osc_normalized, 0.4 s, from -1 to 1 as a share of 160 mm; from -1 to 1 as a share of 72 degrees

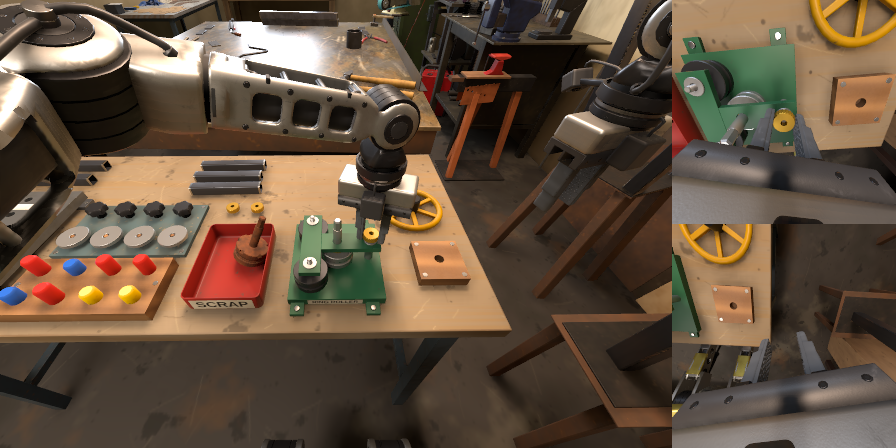R 419 -324 981, 0 0 -100, 29 -96 0, 36. L 437 -63 884, 0 0 -100, -30 -95 0, 27. Base. Head 0 46. Camera 121 0 1233, 70 0 -72, 0 -100 0

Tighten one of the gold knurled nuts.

[0.000, 0.000, 0.000, 0.000, 0.000, 0.000, 0.34, 0.000, 0.000, 0.000, 0.000, 0.000, -0.709, 0.71, 0.000, 0.000, 0.000, 0.000, 0.000]
